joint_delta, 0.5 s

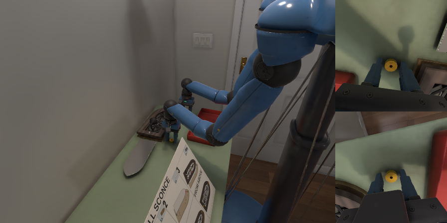R joints 15 12 87 0 -99 74, 496 -325 21, 0 0 -100, -100 -2 0, 39. L joints -31 20 75 0 -95 -58, 492 -30 20, 1 0 -100, 100 2 1, 39. Torso joints 735. Base. Camera 145 800 766, 34 -78 -53, -92 -38 -4

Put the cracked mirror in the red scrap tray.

R525498594493492486540 L466501619435443331519 B500500500
